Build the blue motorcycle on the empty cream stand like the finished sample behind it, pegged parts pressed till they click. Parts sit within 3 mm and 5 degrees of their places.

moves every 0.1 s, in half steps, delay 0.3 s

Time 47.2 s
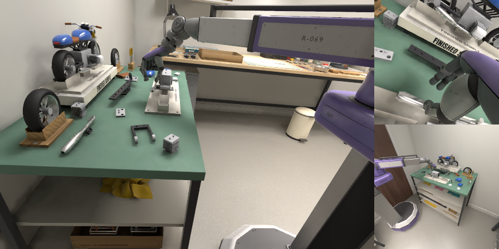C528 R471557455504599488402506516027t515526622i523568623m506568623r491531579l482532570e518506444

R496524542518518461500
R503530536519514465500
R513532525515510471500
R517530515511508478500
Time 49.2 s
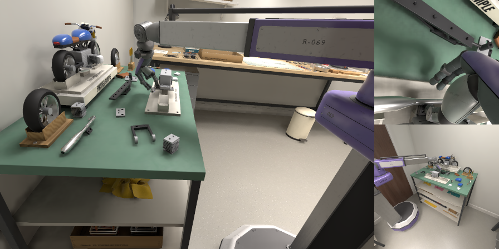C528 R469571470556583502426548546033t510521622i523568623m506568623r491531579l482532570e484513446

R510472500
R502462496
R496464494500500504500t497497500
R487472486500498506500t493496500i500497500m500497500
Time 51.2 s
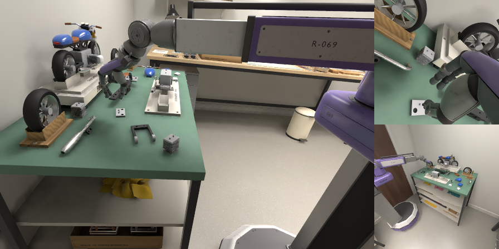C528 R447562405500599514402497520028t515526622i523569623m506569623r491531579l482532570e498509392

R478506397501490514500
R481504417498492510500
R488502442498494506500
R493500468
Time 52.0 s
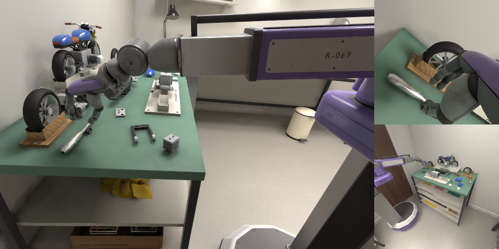C528 R439564370481597513402480507028t515526622i523569623m506569623r491531579l482532570e501517364

hold
hold
R502498502
hold
R502498502
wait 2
R492518496
R482538489
R477552487
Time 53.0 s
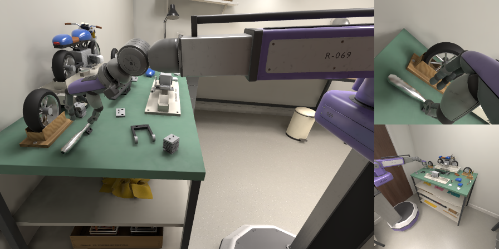C528 R439564370480597513402479507028t515526622i523569623m506569623r491531579l482532570e501517364

R480552491
R486544497
R494532502t500501500i500497500m500497500
R498518504t500504500i500494500m500494500
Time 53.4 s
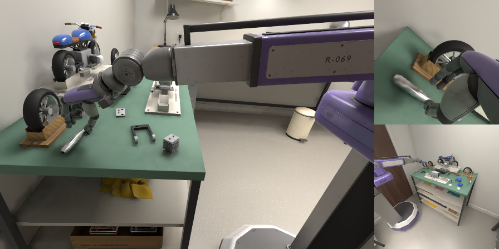C528 R436571368481597513402480507028t515526622i523569623m506569623r491531579l482532570e498523363

R500508502i500494500
Rt500504500i500494499m500494499
Rt500504500i500494499m500494500
R502498502t500504500m500495500
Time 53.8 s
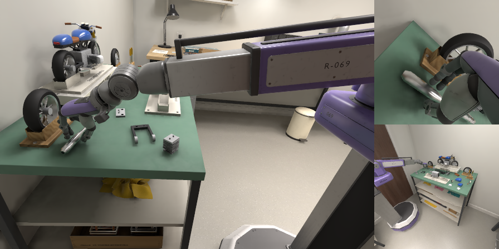C528 R433578368480597513402479507024t515527622i524567623m506567623r491531579l482532570e495529362

Rt500499500i500502500m500495500
Rt500504499i499500500m500498499r500500499
Rt501512496i499496499m500495497r500499496l501499498
Rt502520492i499492498m499492495l501499496
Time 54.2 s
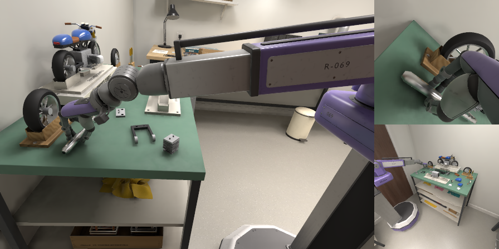C528 R433579368480597513402479507015t515531622i524561623m506560623r491531579l482532570e495529362

Ri499492498m499490495r500499496l502499496
Rt502519493i499491498r500499496l502499496
Rm500490496r500499496l501499496
Rt501517494r500499496l501499496
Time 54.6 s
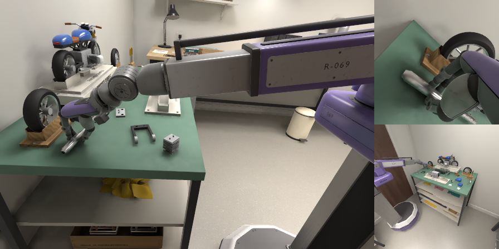C528 R433579368480597513402479507013t516533622i523561622m506560623r491531577l482532568e495529363

Rt501518493r500499496l501499496
Rr500499496l501500497
R504488502
R510470502500502500500r500499496l500500498
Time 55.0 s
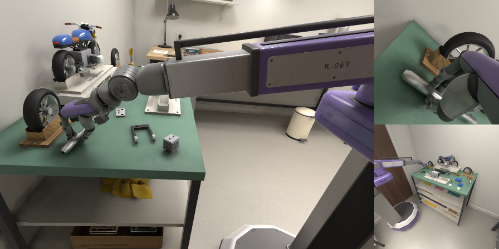C528 R433579368480597513402479507012t516533622i524560622m506559623r492530573l483530563e495529363

R524462505
R544468506498500500500r500499496l500501498
R546488508498498498500
R528514505
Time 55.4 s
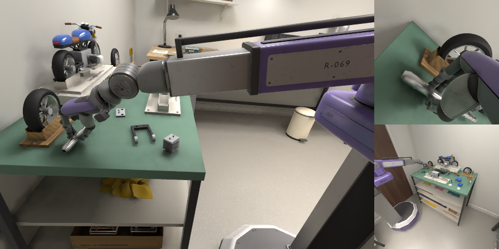C528 R434576368481597513402480507012t515533622i524560622m507559623r492529569l484530560e496527362

R510530502t502519493r500500497
R502530500
R502522500
hold
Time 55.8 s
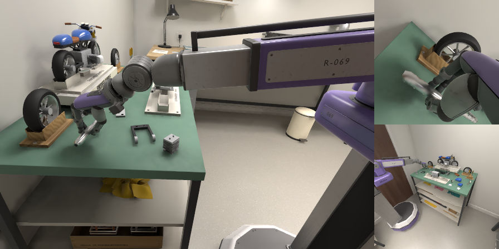C528 R442574369481597512402480507012t515533622i524560622m507559623r492528566l483531557e503525364

hold
hold
Rt501510497i499496499m499495498
Rt500501500i500499500m500501500r500500501
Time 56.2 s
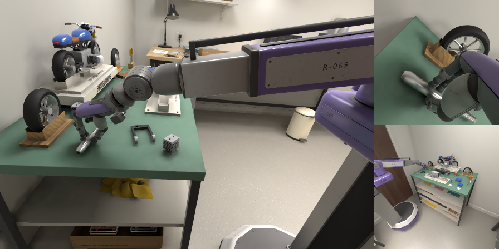C528 R442579369481598512402480507012t515533622i524560622m507559623r492528565l483531557e503529364

Rt500499500i500501500r500500501
Rr500500499
Rt500499499i500501500m500501499r500500499
Ri500501500
Rt500495500i500506501m500506500r499500500
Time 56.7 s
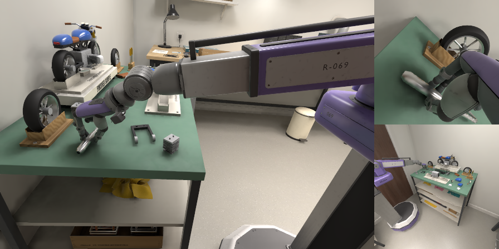C528 R442579369481598512402480507015t515531622i524561623m507561623r492528566l483531557e503529364

Ri500507500m500506500r500500503l500499505
Rt500497500i500505500r499502506l499500508
Rr500502507l499500506
Rr500501505l500501504
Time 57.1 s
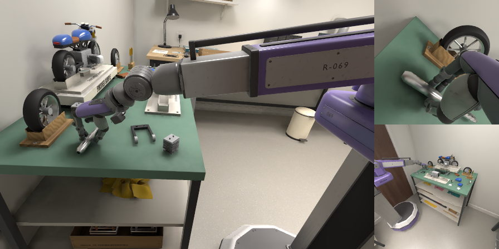C528 R442579369481598512402480507021t515529622i524565623m507564622r492528566l483531557e503529364

Rr500501503l500502507
Rr500502504
Rr500501503l500501502
Rr500501502l500501502
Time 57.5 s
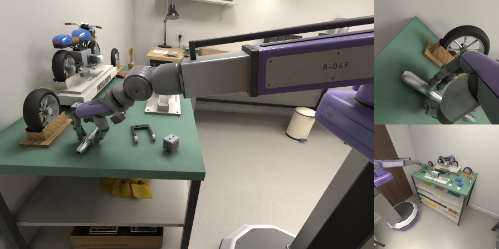C528 R442579369481598512402480507026t515527621i524568623m507568622r492529574l483531564e503529364

Rl500500502
hold
R502496500
R504480498
R506462498t500499501i500501500m500502501
R500456502496502492500
R490460506493506480500
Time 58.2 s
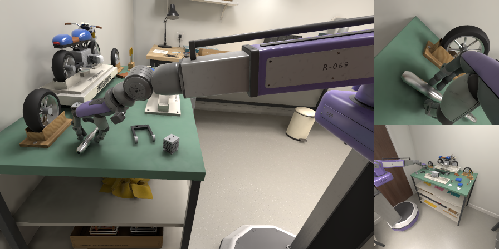C528 R442579369481598512402480507026t515527621i524568623m507568622r492531578l482532570e503529364

R480468509493506464500
R474472511494504452500
R471478513494502440500
R471480513495502432500
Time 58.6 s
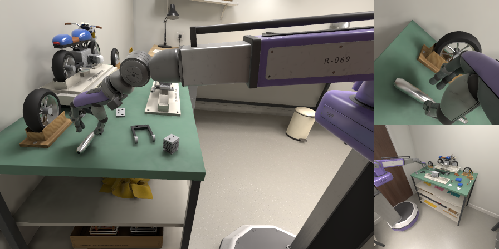C528 R442571369488599510401487509028t515526622i524569623m507569623r492531578l482532570e500521364

R474482511497502434500
R478484509498502444500
R484488507498502460500
R490492506501500474500
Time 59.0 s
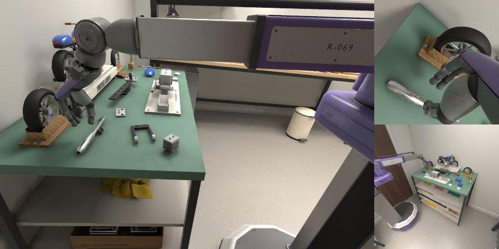C528 R437567371528596506404527511029t515526622i524569623m507569623r492531578l482532570e475509367

R496496504501500486500
hold
hold
R502498500
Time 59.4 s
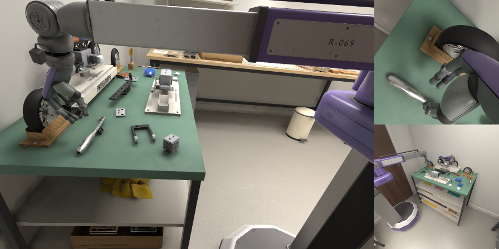C528 R435564372556583505417555512029t515526622i524569623m507569623r492531578l482532570e455505369

hold
R506510496
R512528490
R519544485
R523550483
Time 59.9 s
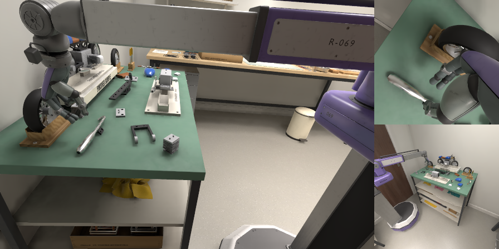C528 R434564372558582505419557512029t515526622i524569623m507569623r492531578l482532570e454506368

R525548487498500500500
R522536495
R516522501t500505500i500497500m500495500
R510510502t500506500i500495500m500494500
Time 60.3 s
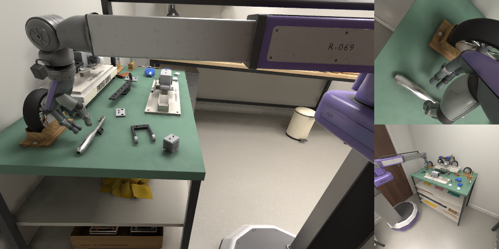C528 R438572370558581505419557512029t515526622i524569623m507569623r492531578l482532570e457513366

Rt500506500m500494500
Rt500506500i500495500m500494500
Rt500505500i500495500m500494500
Rt500505499m500494499
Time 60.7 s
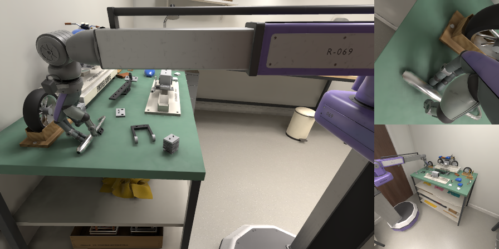C528 R441578369558581505419557512022t515529622i524566623m507566623r492531578l482532570e460518366

Rt500500499i500496499m500499499
Rt501506497i500498499m499496498
Rt501514495i499495499m499493497r500499496l501500498
Rt502521492i498493498m499490496l501499496
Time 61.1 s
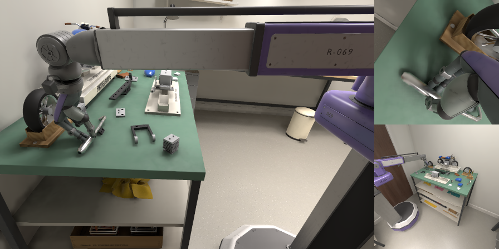C528 R441578369558582505419557512013t515533623i524561623m507561624r492531578l482532570e460518366

Rt502521492i498491498m499489496r500499496l502499496
Rt502519492r500499496l502499496
Rm500489495r500499496l502500496
Rm500489495r500499496l501499496
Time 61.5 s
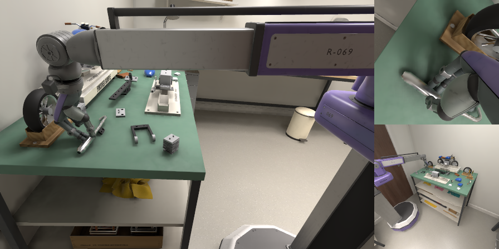C528 R441578369558582505419557512011t515535622i524561623m506560623r492531576l482532568e460518366

Rr500499496l501499496
R502494502r500499496l500499496
R504478500498498502500r500499496
R506460496496496502500r500499496
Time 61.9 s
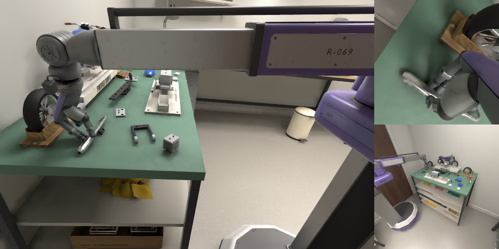C528 R441578369558582505419557512010t515535622i523560622m507559623r492530572l484531563e460518366

R511444486484488509500r500499496l500501499
R515436475473478515500
R521420469463470524500
R525406469459468534500r499500497l500501499
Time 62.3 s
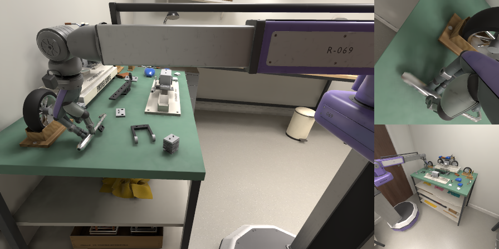C528 R441574369557582504418556510010t515535622i523560622m506559623r492528568l483530559e461514366

R525396479458468544500
R524394491460472550500
R518396509466478555500
R515404527470484559500
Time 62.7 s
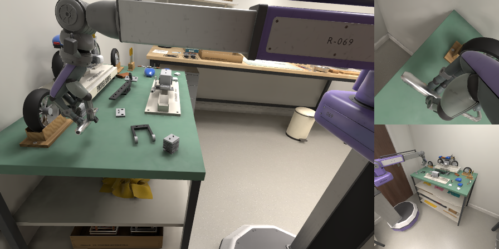C528 R444559362543590494411542482010t515535622i523560622m506559623r492528566l483531558e472502372

R508420548475488563500
R501436566479494567500
R495466582481500569500
R490498590483504569500
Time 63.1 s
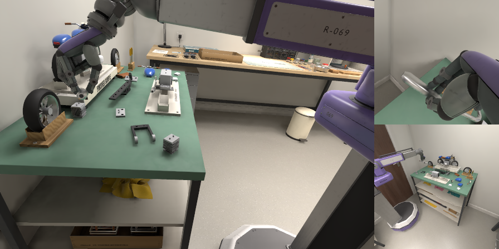C528 R446538362510597476408499461010t515535622i523560622m506559623r492528564l483531556e490492384

R484538587485512567500
R483572573489524563500
R484600547490538554500
R487616523494550542500
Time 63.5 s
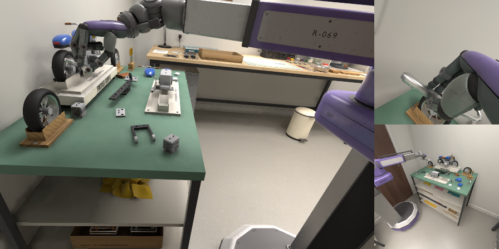C528 R444530377465586463421452462010t515535622i523560622m506559623r492528564l483531556e504500401

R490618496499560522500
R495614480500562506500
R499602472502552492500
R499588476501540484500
